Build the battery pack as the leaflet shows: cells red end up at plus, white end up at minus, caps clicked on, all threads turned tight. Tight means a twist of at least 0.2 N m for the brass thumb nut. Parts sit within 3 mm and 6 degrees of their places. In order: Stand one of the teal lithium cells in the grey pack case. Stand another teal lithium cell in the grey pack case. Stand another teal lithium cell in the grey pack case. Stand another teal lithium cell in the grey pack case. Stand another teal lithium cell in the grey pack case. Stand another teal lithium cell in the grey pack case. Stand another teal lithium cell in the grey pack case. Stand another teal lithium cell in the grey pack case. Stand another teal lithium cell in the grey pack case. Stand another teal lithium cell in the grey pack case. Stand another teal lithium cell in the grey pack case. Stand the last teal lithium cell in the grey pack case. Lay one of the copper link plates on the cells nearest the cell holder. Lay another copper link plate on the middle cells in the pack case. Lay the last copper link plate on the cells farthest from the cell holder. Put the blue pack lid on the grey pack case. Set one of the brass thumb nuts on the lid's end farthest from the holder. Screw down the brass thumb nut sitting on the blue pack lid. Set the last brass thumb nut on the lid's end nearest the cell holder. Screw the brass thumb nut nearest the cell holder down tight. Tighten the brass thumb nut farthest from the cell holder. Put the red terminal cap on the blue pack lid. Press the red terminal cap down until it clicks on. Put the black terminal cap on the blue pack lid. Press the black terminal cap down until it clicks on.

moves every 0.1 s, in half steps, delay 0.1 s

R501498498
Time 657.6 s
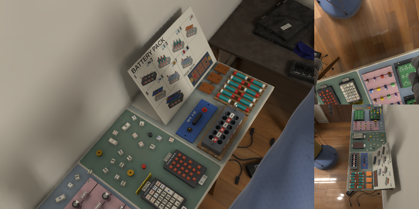C557 R503698253500600500414500448152t500408677i515590678m485590678e576584326

hold
hold
R503498499
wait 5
R504498501t500501500i500499500m500499500
R519498514500498500500t500509500i500491500m500491500e520468504
R538500531500494500500t500512500i500488500m500488500e540454519
R563498552500490500500t500511499i500489499m500489499e556474547
R580502565500488500500t500508499i500490499m500490499e570492569
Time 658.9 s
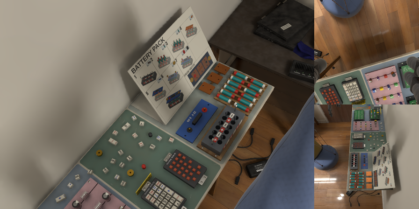C557 R510699260500600500417501445136t500420677i515578678m485578678e584578331

R587502576500486500500t500506500i500489500m500489500e579494574
R587502576500486500500t500506500i500488500m500488500e586494574
R586502574500486500500t500506500i500488500m500488500e589494569
R586504572501486498500t500507500i500488500m500488500e591496565
R588504574501486498500t500508500i500488500m500488500e594498560
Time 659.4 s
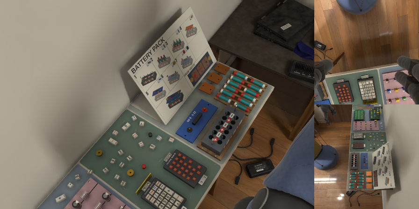C557 R532700279499600500424499435111t500429677i515562678m485562678e603576347

R586502574501486498500t500509500i500488500m500488500e597498556
R585502576501486498500t500509500i500488498m500488498e601500553
R583502575501488498500t500509500i500488492m500488492e602502547
R584504573501488498500t500509500i500488487m500488487e604504542
R586504574501486498500t500510500i500488485m500488485e610502537
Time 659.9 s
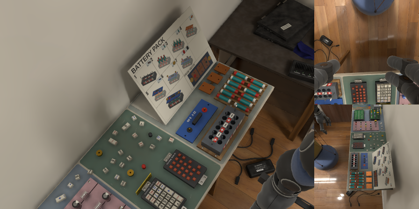C557 R556701301499600500433499426078t500442677i515543673m485543673e631575363

R586502574501486498500t500510498i500489490m500489490
R584502573501486498500t500512491i500490495m500490495
R584502573503486499500t500512485i500491498m500491498
R584502573503486499500t500511484e617508516
R577502567501488498500t500510490i500495500m500495500e608506509
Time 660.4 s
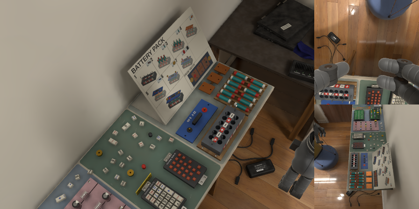C557 R582703325499600500445499416041t500463663i515526660m485526660e670577373

R568502557501490498500t500508496i500495500m500495500
R551500546503492499500t500507499
R536500532503494499500t500505500
R519498514t500507500
R504498501
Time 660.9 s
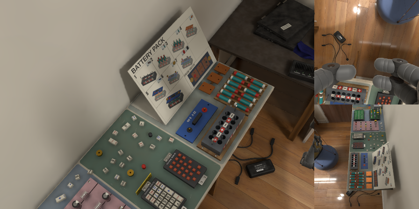C557 R595704336500600500451500413025t500473658i515521660m485521660e688580374

Rt500505500
R499498496500500500500t500501499i500498499m500498499
Rt500501500i500499500m500499500
Rt500501499i500498499m500498499
Rt500501500i500499500m500499500 B505502498
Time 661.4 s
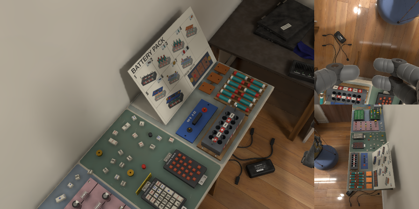C557 R595704336500600500451500413020t500477658i515520660m485520660e688580374

Rt500501501i500501501m500501501 B513507495
Ri500501501m500501501 B522512492
B530515489
B537518486
B542521484
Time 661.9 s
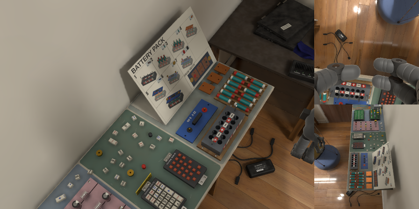C557 R587704346500600500448500415019t500478659i515520660m485520660e681580381

B545522483
B546522483
B544522484
B541521485
R499496496 B536518487
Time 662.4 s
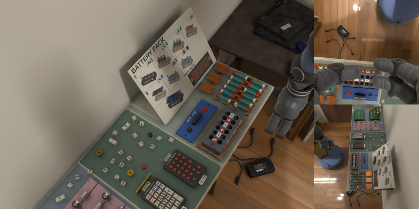C557 R575704362500600500443500418019t500478659i515520660m485520660e673580390

B529514489
B521510492
B512506496
hold
hold
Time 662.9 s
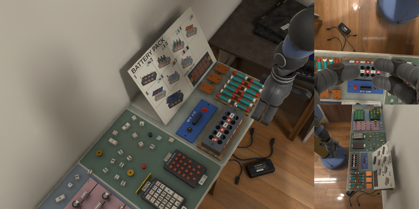C557 R569704371500600500441500419019t500478659i515520660m485520660e667580397

hold
hold
hold
R491512514
R488526532
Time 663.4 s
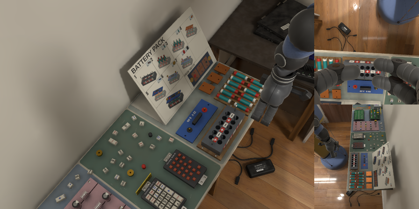C557 R568705373500600500441500419019t500478659i515520660m485520660e666581398

R482542551
R475554564e484540518
R472562573e477542518
R470564574e475546519
R470562574e473548519
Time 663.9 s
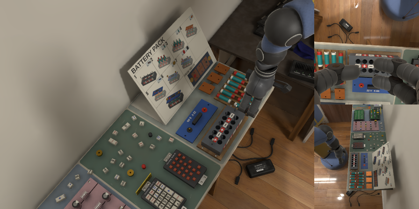C557 R562720391500600499441499419019t500478659i515520660m485520660e660591403

R473558571e472546516
R476552562e475538513
R480542550
R484528537
R489518522
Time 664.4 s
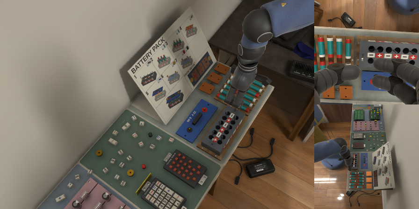C557 R556733406500600499441499419019t500478659i515520660m485520660e654599406

R495508509
hold
R499496497
hold
hold
hold
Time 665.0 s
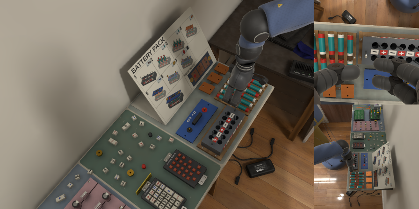C557 R555735408500600500441499419019t500478659i515520660m485520660e652601406

R497496495
R497494495
hold
hold
hold
R505508523
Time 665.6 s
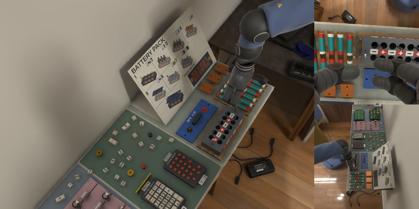C557 R555735408500600500441499419019t500478659i515520660m485520660e652601406

R513518550497500501500
R522530576494500504500
R528538597494500506500e528536505
R531540607494500506500e515536505
R530538610494500506500e506538506
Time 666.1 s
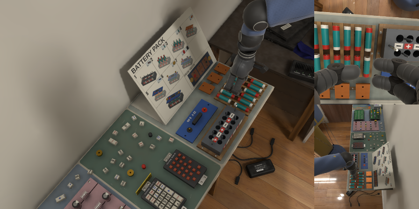C557 R560743427497600494441494420019t500479659i515520660m485520660e656607407

R530540608494500506500e498544508
R529540606494500506500e491546508
R527538593496500507500e479544508
R521532578498500506500
R512530548
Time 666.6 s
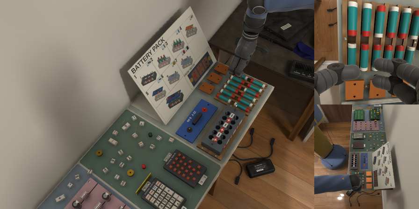C557 R568756458490599486442483421019t500479659i515520660m485520660e654618409

R505528523500500500500
R502516507
hold
hold
R499496496502500501500
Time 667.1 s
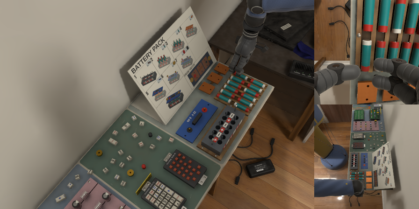C557 R569760461490598486442483421019t500479659i515520660m485520660e652622409

hold
R499500497
R497518495500502500500
R498538493500504500500
R500542494
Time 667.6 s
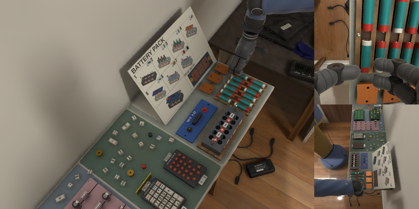C557 R569763461490598486441483421019t500479659i515520660m485520660e652623410

R499530496
R497514497
Re499520504
hold
Ri500502501
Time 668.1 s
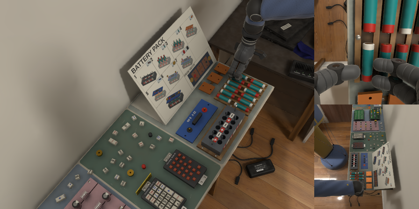C557 R569769461489598486440482422018t500479659i515519659m485519660e652629410

Rt500505500i500497501m500497501
Ri500496501m500496501
Rt500505500i500496501m500495501
Rt500504500i500496501m500495500
Rt500500499i500499500m500499499
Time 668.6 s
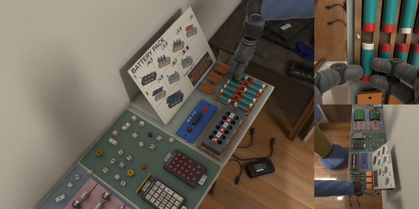C557 R568768461489598486440482422011t500483660i515516660m485516661e652629410

Rt500502497i500498498m500498498
Rt500505496i500496497m500496497
hold
Rt500506497m500495498
R501498496
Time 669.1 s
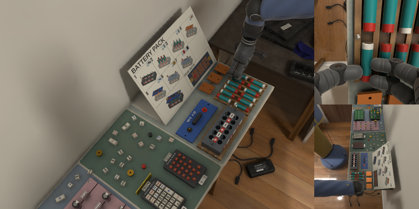C557 R568769460489598486440482422011t500482659i515515659m485516660e652629410

hold
R501496498
R501488498
R499468496502500501500
R499448491503500503500
R500442475508500513500
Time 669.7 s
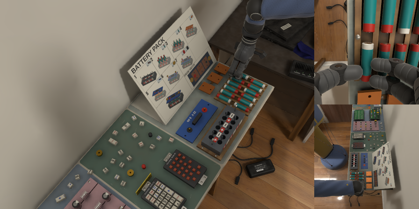C557 R569765460489599487441483421011t500482659i515515659m485515660e655626410

R500450460514498523500e604482483
R502460448519496531500e628488474
R497470438523494539500e639508465
R496476434525494541500e649528455
R497478432524496543500e645544448
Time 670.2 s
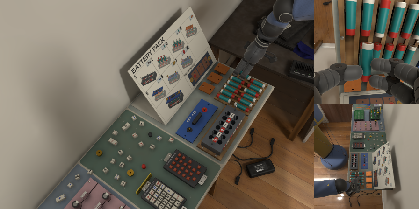C557 R568754448464593502448482416011t500482659i515515659m485515660e690624402

R495476429525496546500e641552440
R496478427529494547500
R497486424530494550500
R497488424530494552500
R497490425528494549500
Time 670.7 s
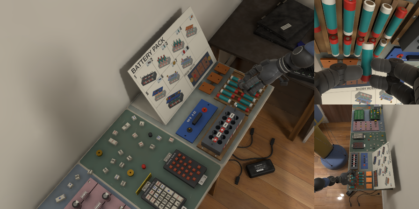C557 R566748430429567521459485410011t500482659i515516659m485515660e722640385

R497494430529494547500e553574452
R495498431529494547500e532572466
R496502434527494546500
R496502434528494545500
R496502440526496542500
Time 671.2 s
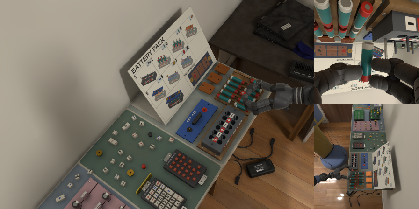C557 R564746412408527528469493405011t500482659i515516659m485515660e730659377

R495504450523496535500
R495510465515498524500
R493512477510498516500
R494508487
R497502495503500505500
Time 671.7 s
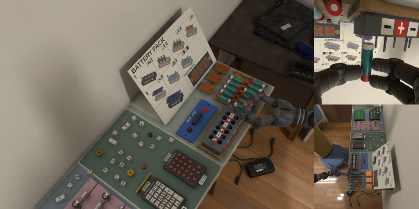C557 R563747403404501528472500404011t500482659i515516659m485515660e725672376

hold
hold
R495502496
R490506497
R492506498
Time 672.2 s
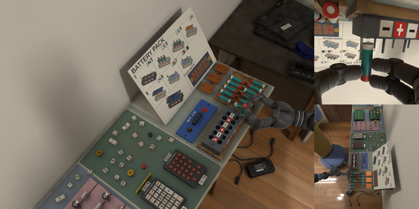C557 R562748402404500528472500404011t500482659i515516659m485515660e724674377

R497506497
Re494498504
hold
hold
R499498497501500498500
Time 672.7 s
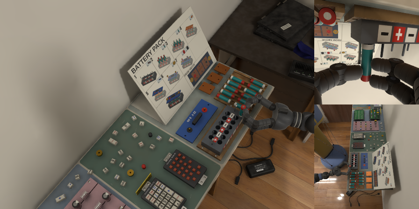C557 R562749402404499528472500404011t500482659i515516659m485515660e723674377

hold
hold
Rt500505498i500497499m500496499
Rt500502499i500499499m500499499
Rt500499500i500501500m500501500
Rt500497500i500502500m500502500
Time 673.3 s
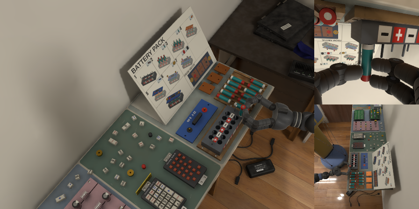C557 R561749402404500528472501404011t500482659i515516659m485516660e723674377

Rt500496500i500504500m500504500
Rt500495500i500505500m500506500
hold
hold
Ri500502501
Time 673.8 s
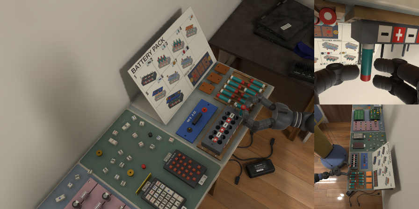C557 R561749402404500528472501404023t500477659i515522660m485522660e723674377

hold
R501496498
R508492494496502492500
R515488492491504482500
R515482492483504469500e555444473
R511480491475506459500e559430473
R509480492473506454500
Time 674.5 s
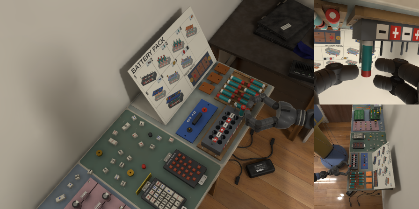C557 R564748402406514530469497405023t500476659i515522660m485522660e730667374

R501478496475506454500
R499478497475506454500
R496480499475506454500
R494480500477506455500
R489482501477506455500e426422567
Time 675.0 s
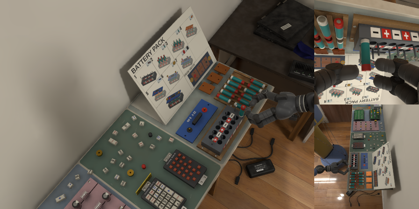C557 R566744401425561527460490409023t500476659i515522660m485522660e729645380

R487484502475506454500
R484486503473506452500e380426579
R484488503474508450500e362432578
R484492505474508450500
R484496505474508450500
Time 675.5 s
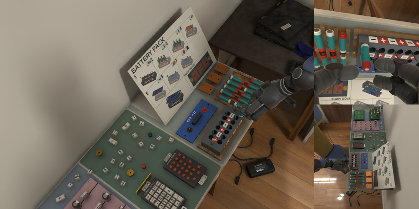C557 R565742401454588515451489414023t500476659i515522660m485522660e706630395

R482500505475508452500
R482506503477506455500
R487512500482506465500
R490514499490504480500
R495512496495502490500
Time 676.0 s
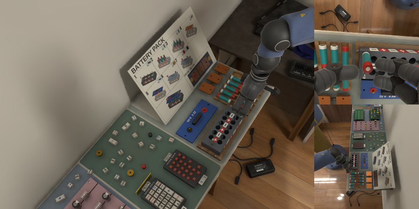C557 R562745403494600497441493420023t500476659i515522660m485522660e667619407

hold
hold
R497498497
hold
hold
